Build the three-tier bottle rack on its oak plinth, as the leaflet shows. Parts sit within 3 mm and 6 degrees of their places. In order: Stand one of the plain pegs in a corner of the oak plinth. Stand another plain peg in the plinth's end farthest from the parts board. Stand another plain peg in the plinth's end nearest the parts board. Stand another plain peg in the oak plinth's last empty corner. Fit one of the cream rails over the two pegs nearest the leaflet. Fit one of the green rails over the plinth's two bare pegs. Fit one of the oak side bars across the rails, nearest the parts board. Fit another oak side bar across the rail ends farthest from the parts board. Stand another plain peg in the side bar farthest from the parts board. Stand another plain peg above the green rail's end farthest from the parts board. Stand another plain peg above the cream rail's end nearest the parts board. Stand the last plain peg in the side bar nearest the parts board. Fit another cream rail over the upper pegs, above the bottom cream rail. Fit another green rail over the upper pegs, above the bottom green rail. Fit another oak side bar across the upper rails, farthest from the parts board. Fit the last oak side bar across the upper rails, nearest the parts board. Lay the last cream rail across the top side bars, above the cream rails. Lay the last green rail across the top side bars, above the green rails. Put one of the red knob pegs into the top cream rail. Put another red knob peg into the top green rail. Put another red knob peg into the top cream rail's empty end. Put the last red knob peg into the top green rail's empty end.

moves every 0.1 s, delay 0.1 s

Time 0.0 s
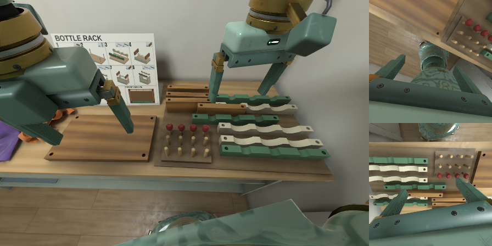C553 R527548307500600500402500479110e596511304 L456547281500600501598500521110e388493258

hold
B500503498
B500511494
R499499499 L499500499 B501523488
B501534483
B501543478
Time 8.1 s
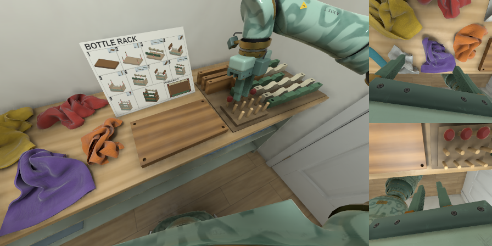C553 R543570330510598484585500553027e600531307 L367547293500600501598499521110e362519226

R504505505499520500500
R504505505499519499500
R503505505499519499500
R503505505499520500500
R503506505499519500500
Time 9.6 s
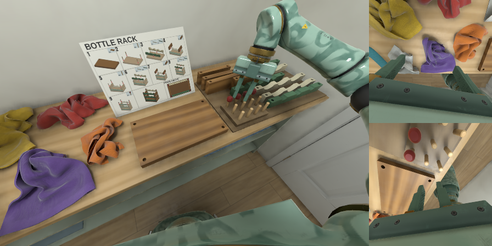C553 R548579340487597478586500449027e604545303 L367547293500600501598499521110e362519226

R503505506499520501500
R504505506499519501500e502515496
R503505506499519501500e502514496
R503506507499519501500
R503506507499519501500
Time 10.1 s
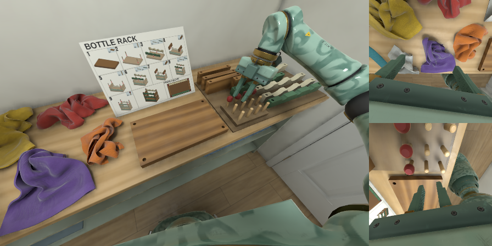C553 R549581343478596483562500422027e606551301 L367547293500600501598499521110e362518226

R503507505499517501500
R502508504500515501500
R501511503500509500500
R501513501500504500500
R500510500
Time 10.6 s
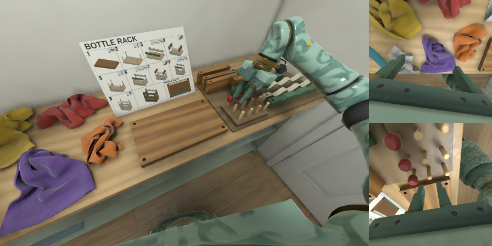C553 R550586346473596488541500409027e607556299 L367547293500600501598499521110e362518226

hold
hold
R500499500
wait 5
R500499499 L500499499
hold
hold
hold
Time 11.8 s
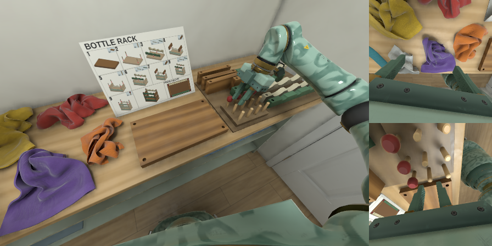C553 R550588346473596488540500409027e607557298 L367547293500600501598500521110e362518226

R501505499
R501510499501501499500
R501515499
R501518499
R500516499
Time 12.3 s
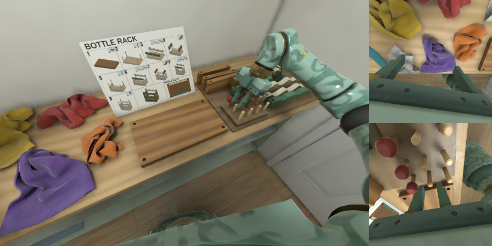C553 R550593346474596489540501408027e608559297 L367547293500600501598499521110e362518226

R500511500
R500505500
hold
R500500499
R500500499500500500473
hold
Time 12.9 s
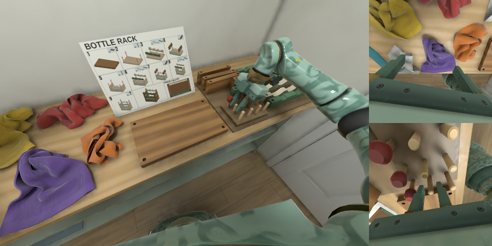C553 R550597346474596489540501408027e608562296 L367547293500600501598499521110e362518226

hold
hold
R500496500
R500490500
R500483499
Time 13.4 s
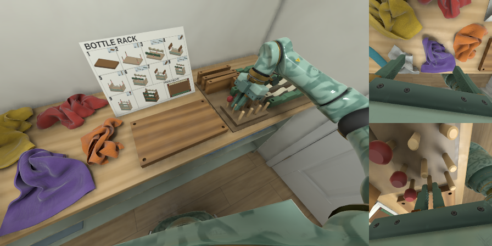C553 R550597346474596489540501408010e608561296 L367547293500600501598500521110e362518226

R500476499
R500476500
R500481500
R501489499
hold
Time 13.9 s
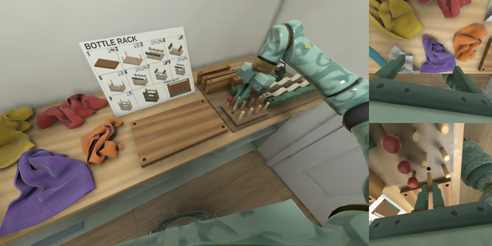C553 R550587346474596489540501408010e608556298 L367547293500600501598500521110e362518226

R500499499
hold
hold
R493495499
R484492497
R468494495
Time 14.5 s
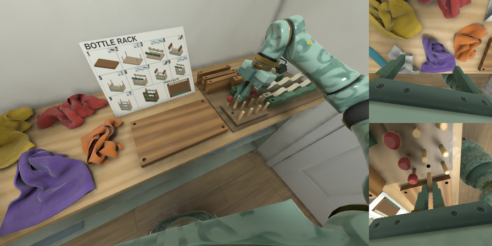C553 R548584345474596489540501408010e607556299 L367547293500600501598500521110e362518226

R455498493
R447500492
R445501491
R444501491500499501500e460512518
R443501491e459508517
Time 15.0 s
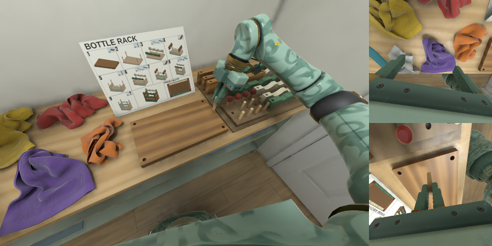C553 R523584341474596489540500408010e594559307 L367547293500600501598500521110e362518226

R443501491500500501500e460502516
R445500491
R445500490
R444501491
R444501491e455495507
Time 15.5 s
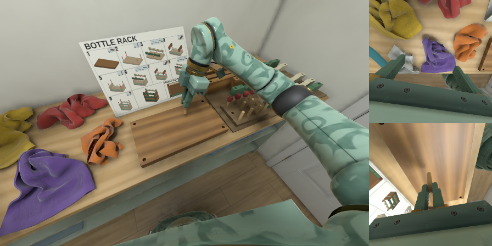C553 R496585337474596489540500408010e571561315 L367547293500600501598500521110e362518226

R445501491
R444500491500500501500
R444501491e453490499
R444501491
R446501491
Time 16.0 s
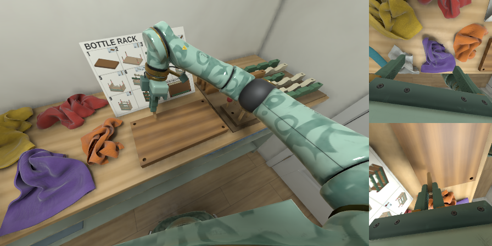C553 R463586332474596489541500409010e545557317 L367547293500600501598500521110e362518226

R453504492
R461507494
R476511497e480497493
R489513499
R498509501
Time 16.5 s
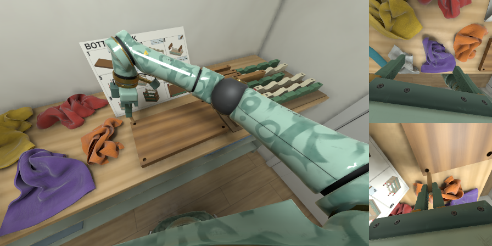C553 R444589329474596489540501409010e525553312 L367547293500600501598500521110e363518226

hold
hold
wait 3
R501500500
R501502501
R501504502
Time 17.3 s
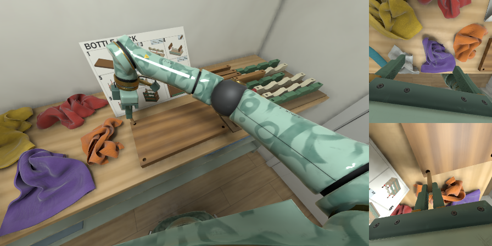C553 R443591329473596489540501408010e525554312 L367547293500600501598499521110e362518226

R501505502
R501506500
R500507500
R500509500
R500510499
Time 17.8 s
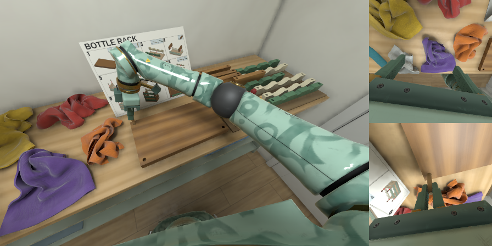C553 R443595330473596489540501408010e525556312 L367547293500600501598499521110e362518226

R501506499
hold
hold
hold
R500500500500500500516
hold
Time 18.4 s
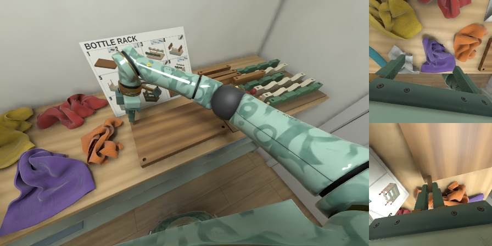C553 R443597330473596489540501409010e525557311 L367547293500600501598499521110e362518226

R500500499
hold
R501495499
R501486500
R503476500
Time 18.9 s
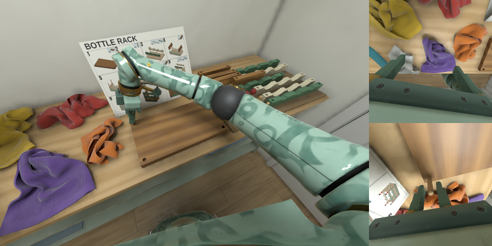C553 R443596330473596489540501409026e525557311 L367547293500600501598499521110e362518226

R509469501
R523472504500500499500
R540485507501500497500
R552496509502500496500
R556499509501500496500
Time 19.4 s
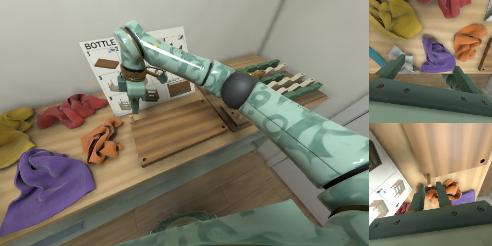C553 R453585332474596490540502408026e534551316 L367547293501600501598499521110e363518226

R557499509501500495500
R556500509501500495500
R556500510501499495500
R557500510501499496500
R556500509501500496500e544498495
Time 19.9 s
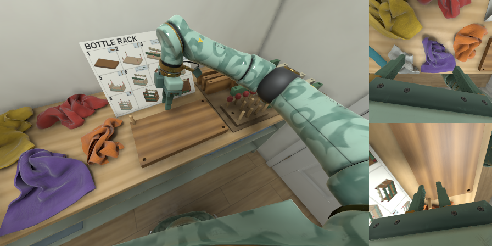C553 R482584337481598493540501408026e559550319 L367547293501600501598499521110e362518226

R556500509502500495500e542497493
R557500509502500495500
R557500509501500495500
R557500510501500495500
R556499510501500495500
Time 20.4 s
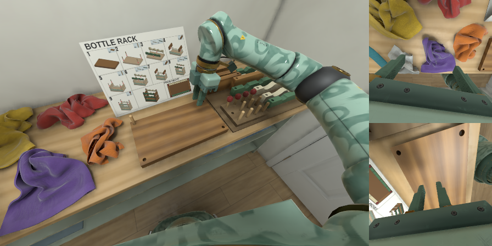C553 R512584342488599496540501408026e582548315 L367547293501600501598499521110e362519226

R556499509501500496500
R557499509502500496500
R556500509502500495500
R555500509501500495500
R551501509501500496500
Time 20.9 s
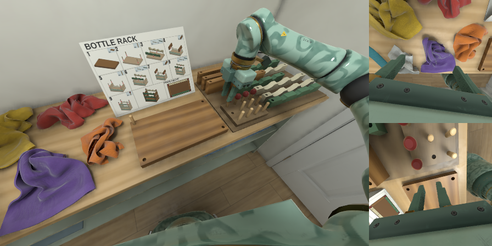C553 R541584347495600499540501408026e601543306 L367547293500600501598499521110e362519226

R545504507501500496500
R533508505501500497500
R517511503
R506511501
hold
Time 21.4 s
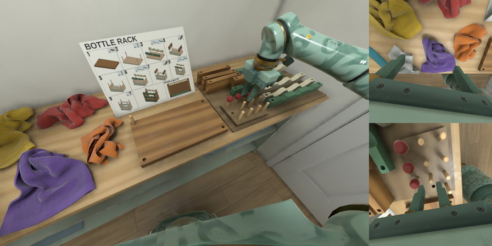C553 R561586350500600500540500408026e610542299 L367547293500600501598499521110e362519226

hold
hold
hold
hold
R500505499
R499511498
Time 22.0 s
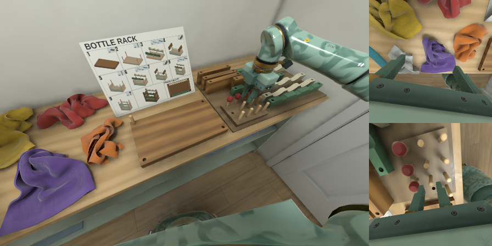C553 R561589350501600500540500408026e610543298 L367547293500600501598500521110e362518226

R499516498
R500517499
R500516500
R500511500
R500505500
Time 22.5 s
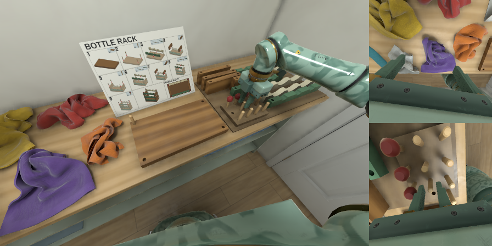C553 R561597350501600500540500408026e610546298 L367547293500600501598500521110e362519226

hold
R501500499
R500500499500500500474
hold
hold
hold
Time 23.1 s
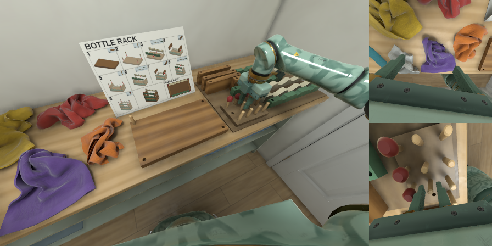C553 R561598350501600500540500409026e610547298 L367547293500600501598499521110e362518226

hold
hold
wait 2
R501498499
R501493499
R500487500
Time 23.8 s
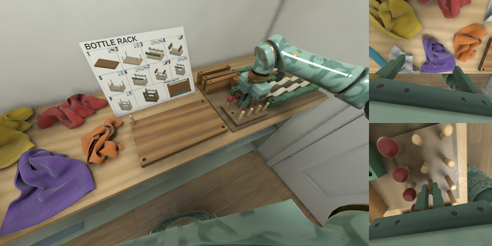C553 R561598350501600500540500409010e610547298 L367547293500600501598500521110e362519226

R500479500
R500475500
R500479499
R500486499
R500493500
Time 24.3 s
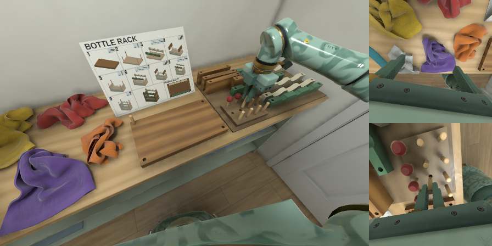C553 R561588350501600500540500408010e610543298 L367547293500600501598500521110e362519226

hold
hold
hold
R495496496
R487493491
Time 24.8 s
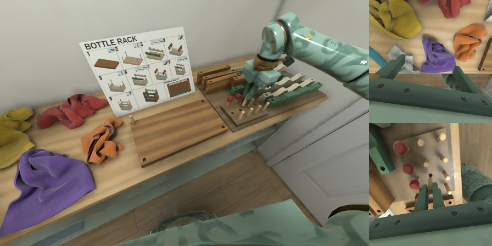C553 R561586350501600500540500408010e610542299 L367547293500600501598500521110e362519226

R474494484
R462498477
R456501474
R454501472
R453501471
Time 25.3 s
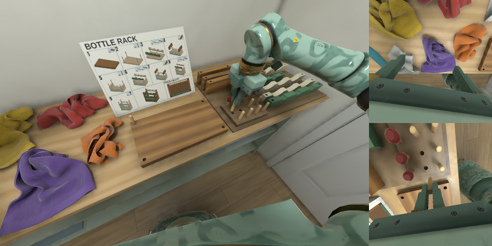C553 R544585340501600501540500408010e605543303 L367547293500600501598500521110e362518226

R453501472
R453501472
R453500471
R453500471
R453501472
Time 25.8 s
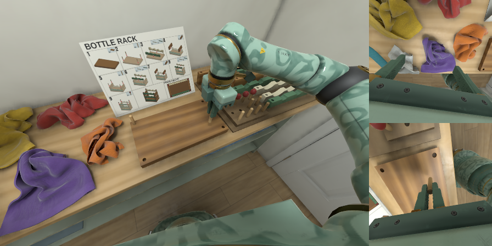C553 R519586325501600501540500408010e590546312 L367547293500600501598500521110e362518226

R453501472
R452501472
R453500472e453501509
R453501471e453500506
R453500471
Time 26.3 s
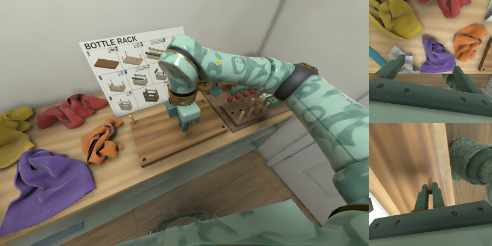C553 R493586310501600501540500408010e565548319 L367547293500600501598500521110e362518226

R453500472
R453501472e451499495
R455502473500500502500e454496492
R460504476
R468507481
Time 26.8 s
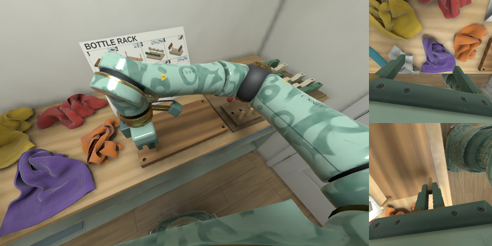C553 R469587296501600501540501408010e538547318 L367547293500600501598500521110e362518226

R481511489
R492512495
R498508499
R500503500
hold
